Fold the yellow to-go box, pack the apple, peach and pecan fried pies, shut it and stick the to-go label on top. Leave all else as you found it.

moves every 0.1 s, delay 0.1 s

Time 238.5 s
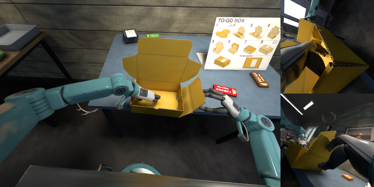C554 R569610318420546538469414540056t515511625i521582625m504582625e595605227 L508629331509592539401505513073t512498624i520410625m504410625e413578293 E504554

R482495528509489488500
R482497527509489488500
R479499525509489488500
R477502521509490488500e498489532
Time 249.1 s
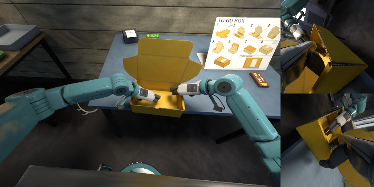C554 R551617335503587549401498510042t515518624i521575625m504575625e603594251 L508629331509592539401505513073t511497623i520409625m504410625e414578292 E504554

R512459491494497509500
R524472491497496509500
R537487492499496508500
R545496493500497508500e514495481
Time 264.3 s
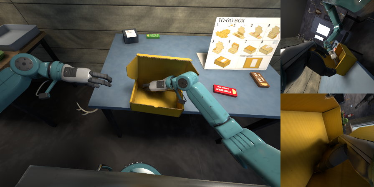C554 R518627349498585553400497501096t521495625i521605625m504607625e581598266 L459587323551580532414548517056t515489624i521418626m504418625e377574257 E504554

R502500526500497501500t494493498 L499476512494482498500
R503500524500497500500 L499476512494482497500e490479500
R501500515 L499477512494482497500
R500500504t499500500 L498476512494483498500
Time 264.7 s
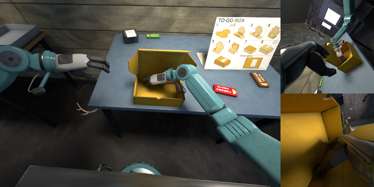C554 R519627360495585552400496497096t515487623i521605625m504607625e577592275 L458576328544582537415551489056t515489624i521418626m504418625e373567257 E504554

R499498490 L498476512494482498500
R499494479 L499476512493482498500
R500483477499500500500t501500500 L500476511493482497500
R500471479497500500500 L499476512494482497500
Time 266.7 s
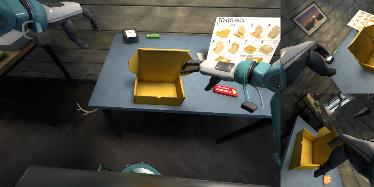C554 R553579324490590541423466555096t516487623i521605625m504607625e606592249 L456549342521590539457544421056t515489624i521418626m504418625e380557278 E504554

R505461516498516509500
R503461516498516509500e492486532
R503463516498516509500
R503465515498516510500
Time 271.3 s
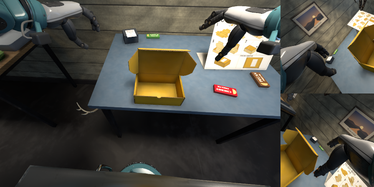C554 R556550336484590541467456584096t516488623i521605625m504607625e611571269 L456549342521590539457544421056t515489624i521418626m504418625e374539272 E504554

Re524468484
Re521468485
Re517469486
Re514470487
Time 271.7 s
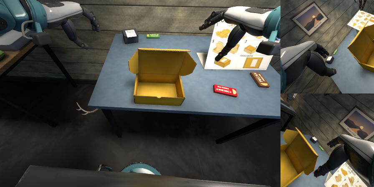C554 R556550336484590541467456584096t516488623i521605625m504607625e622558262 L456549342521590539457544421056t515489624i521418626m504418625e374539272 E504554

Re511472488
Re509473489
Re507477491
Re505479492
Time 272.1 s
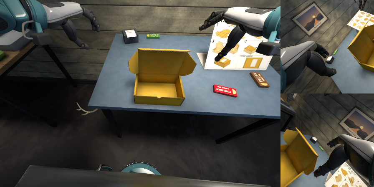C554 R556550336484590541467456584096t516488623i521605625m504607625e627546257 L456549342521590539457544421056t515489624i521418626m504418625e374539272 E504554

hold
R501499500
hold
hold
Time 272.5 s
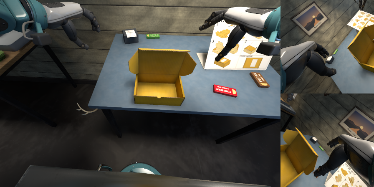C554 R556550336484590541467456583096t516488623i521605625m504607625e628541255 L456550342521590539457544421056t515489624i521418626m504418625e374539272 E504554

hold
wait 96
B501501498
B503502493
B506504485
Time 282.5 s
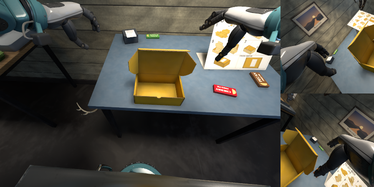C554 R556550336484590541467456583096t516488623i521605625m504607625e628541256 L456549342521590539457544421056t515489624i521418626m504418625e374539271 E504554

B509507476
B513510467
B516512459
B519513452
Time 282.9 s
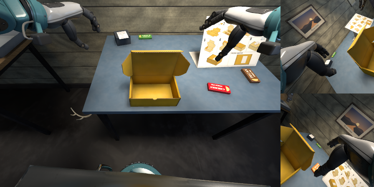C554 R556550336484590541467456583096t516488623i521605625m504607625e628541257 L456549342521590539457544421056t515489624i521418626m504418625e374539269 E504554

B521515446
B524517439
B527518434
B529519429
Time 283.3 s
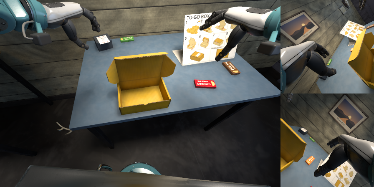C554 R556550336484590541467456583096t516488623i521605625m504607625e628541257 L456549342521590539457544421056t515489624i521418626m504418625e373539267 E504554

B530520425
B531521422
B532522420
B532522419
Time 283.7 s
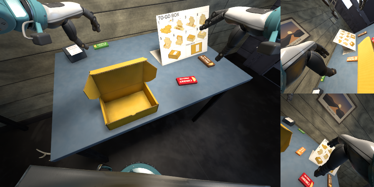C554 R556550336484590541467456583096t516488623i521605625m504607625e628541258 L456549342521590539457544421056t515489624i521418626m504418625e373539266 E504554

B532521419
B532521420
B532521422
B531521424
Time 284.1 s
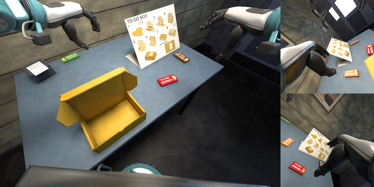C554 R556550336484590541467456583096t516488623i521605625m504607625e628541257 L456549342521590539457544421056t515489624i521418626m504418625e373539266 E504554

B529520427
B527518432
B525517437
B522516443
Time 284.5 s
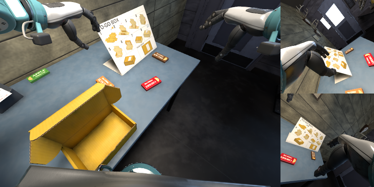C554 R556550336484590541467456583096t516488623i521605625m504607625e628541257 L456550342521590539457544421056t515489624i521418626m504418625e373539267 E504554

B519514450
B517512457
B514510464
B511508472
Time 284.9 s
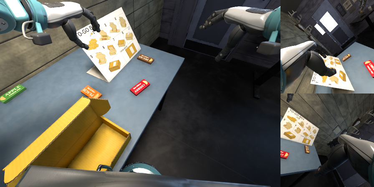C554 R556550336484590541467456583096t516488623i521605625m504607625e628541256 L456550342521590539457544421056t515489624i521418626m504418625e374539269 E504554

B507506481
B504503490
hold
hold
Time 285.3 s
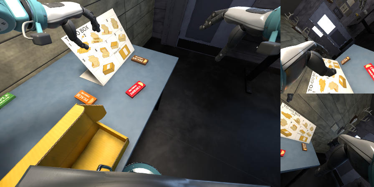C554 R556550336484590541467456583096t516488623i521605625m504607625e628541255 L456550342521590539457544421056t515489624i521418626m504418625e374539271 E504554

hold
hold
hold
hold
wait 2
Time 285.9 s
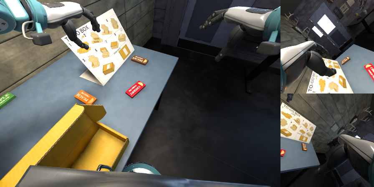C554 R556550336484590541467456583096t516488623i521605625m504607625e628541255 L456550342521590539457544421056t515489624i521418626m504418625e374539272 E504554

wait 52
L482504497498493498500t500503500i500497500m500496500
L464507495497485497500t500505500i500496500
L452509493496482496500t500504500m500496500
L448511493496482496500
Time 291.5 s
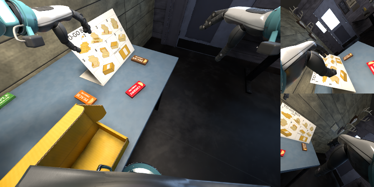C554 R556550336484590541467456583096t516488623i521605625m504607625e628541255 L446551341518590539470543415062t515492624i521415626m504414625e371539266 E504554

L446511493496482496500
L446511492495482496500
L446511492495482496500
L446511493496482496500
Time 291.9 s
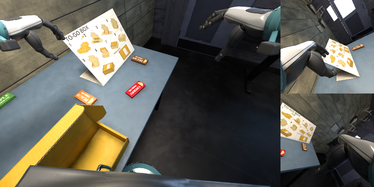C554 R556550336484590541467456583096t516488623i521605625m504607625e628541255 L423556337514592537496538408064t515493624i521414626m504413625e365537248 E504554

L446511493496482496500
L446511493496482496500
L445511493495482496500e500495475
L445511493495482496500e501497480
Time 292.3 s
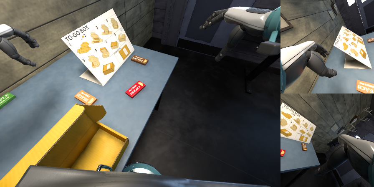C554 R556550336484590541467456583096t516488623i521605625m504607625e628541255 L400561334510593535523532408064t515493624i521414626m504413625e363533233 E504554

L446511492496482496500e501499481
L446512492496482497500
L447514493496482497500
L448518494496482496500
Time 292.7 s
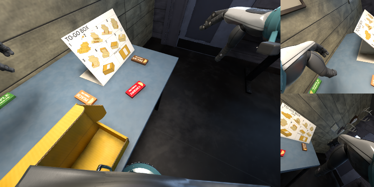C554 R556550336484590541467456583096t516488623i521605625m504607625e628541255 L376566330507595531548524416064t515493624i521414626m504413625e364533225 E504554

L449521494496482496500
L451525493495482496500
L453529494495482496500
L455533494496482497500
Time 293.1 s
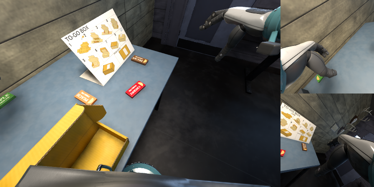C554 R556550336484590541467456583096t516488623i521605625m504607625e628541255 L354576327506596527570515430064t515493624i521414626m504413625e364532223 E504554

L458536495496482497500
L460538495496482497500
L461540495496482496500
L461540495496484497500
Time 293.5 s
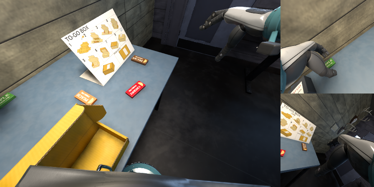C554 R556550336484590541467456583096t516488623i521605625m504607625e628541255 L336592324505597522587507451064t515493624i521414626m504413625e363533229 E504554

L463538495498490499500
L465535496
L471529496
L478523497
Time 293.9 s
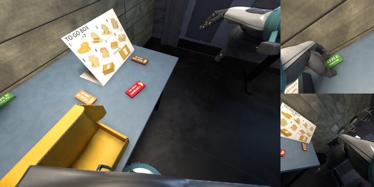C554 R556550336484590541467456583096t516488623i521605625m504607625e628541255 L321607322505598520592503461064t515493624i521414626m504413625e363537236 E504554

L488513499
hold
L500500500500500500500
hold
hold
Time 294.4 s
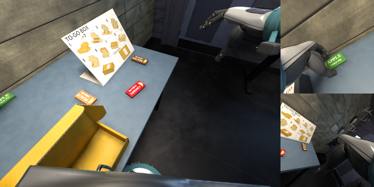C554 R556550336484590541467456583096t516488623i521605625m504607625e628541255 L316612322505598521592504461064t515493624i521414626m504413625e363539240 E504554

hold
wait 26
L493507505t500503500i500496500m500497500
L486513509
L483518510500501500500t500503500
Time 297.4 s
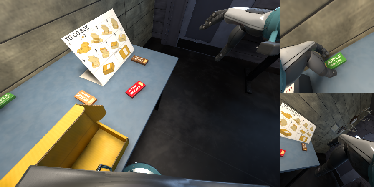C554 R556550336484590541467456583096t516488623i521605625m504607625e628541255 L315613322505598521592504461065t515493624i521413626m504413625e363540241 E504554

L484520508
L490523505
L496525503
L499522501
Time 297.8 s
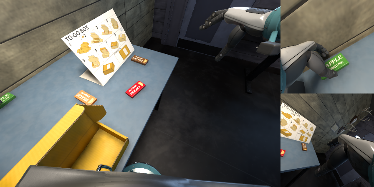C554 R556550336484590541467456583096t516488623i521605625m504607625e628541255 L309621326505598520592503460070t515496624i521410626m504410625e365546250 E504554

L500518500
L500510499
hold
hold
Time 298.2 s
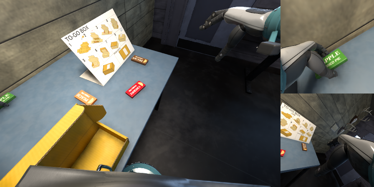C554 R556550336484590541467456583096t516488623i521605625m504607625e628541255 L309629326505598521592504460071t515496624i521410626m504411625e367550253 E504554

Lt500497500i500501500m500503500
Lt500491500i500507500m500508500
Lt500488500i500511500m500512500
Lt500488500i500511500m500511500
Lt500496500i500504500m500505500
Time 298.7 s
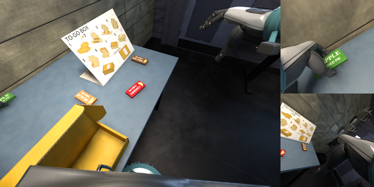C554 R556550336484590541467456583096t516488623i521605625m504607625e628541255 L309629326505598520592504460058t515490624i521416626m504417625e367550253 E504554

L500501501t500499500m500501500
Lt500493499i500504499m500502499
Lt501486499i499508499m500504499
Lt501484498i499509499m500505499
Lt501483498i500511499m500507499
hold
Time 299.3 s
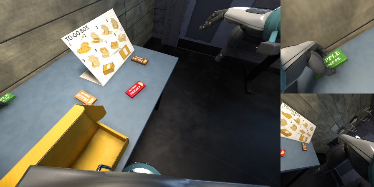C554 R556550336484590541467456583096t516488623i521605625m504607625e628541255 L309629326505598520592504460051t515486624i521421625m504420625e367550254 E504554

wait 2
L503487499
L507472498
L512458498
L519452499
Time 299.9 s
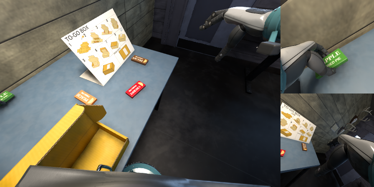C554 R556550336484590541467456583096t516488623i521605625m504607625e628541255 L311623325505598520592504461051t515487624i522421625m504420625e366546250 E504554

L526451501
L531454502500501500500
L535457503501506501500e498489477
L538459504502511502500e498494477
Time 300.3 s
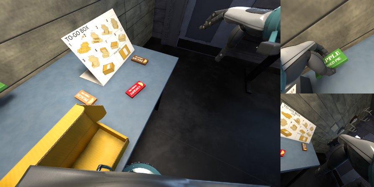C554 R556550336484590541467456583096t516488623i521605625m504607625e628541255 L321604326504598521592504460051t515487624i522421625m504420625e363538239 E504554

L539461504503515502500e500493479
L540461504503516503500e500493482
L541464504503517503500e501494484
L542463506504518503500
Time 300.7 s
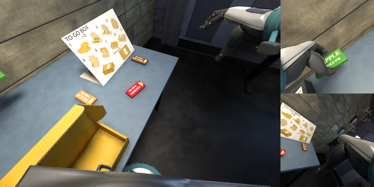C554 R556550336484590541467456583096t516488623i521605625m504607625e628541255 L337587328504597524582510444051t515487624i522421625m504420625e363535230 E504554

L544467505504518503500
L546469505504517503500
L549475505504517503500
L550480506504517503500
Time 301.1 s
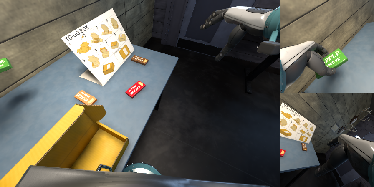C554 R556550336484590541467456583096t516488623i521605625m504607625e628541255 L356572330505596528565518426051t515487624i522421625m504421625e364533225 E504554

L552484507504517503500
L553487507503517504500
L554489506503517504500
L554490506504517503500
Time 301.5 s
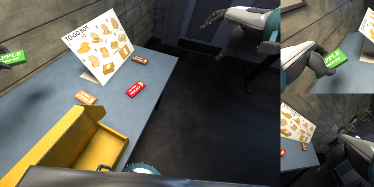C554 R556550336484590541467456583096t516488623i521605625m504607625e628541255 L378565333507595532544526414051t515487624i522421625m504421625e364533227 E504554

L553490506504516503500
L553490507504516503500
L554490507504517503500
L554490506504517503500
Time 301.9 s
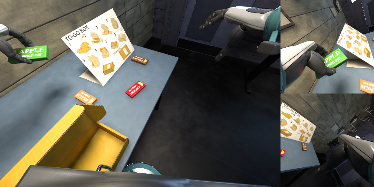C554 R556550336484590541467456583096t516488623i521605625m504607625e628541255 L401560336510593535520532408051t515487624i522421625m504421625e363534234 E504554

L553490506504517504500
L553490506504517504500
L554489507504517503500e508505538
L554489507504517503500e511502539
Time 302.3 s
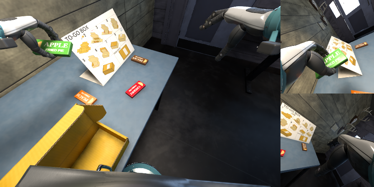C554 R556550336484590541467456583096t516488623i521605625m504607625e628541255 L424556339514592537495538408051t515487624i522421625m504421625e365537248 E504554

L552490506504516504500
L550491506504516504500
L545491505504517503500
L536492504504516503500
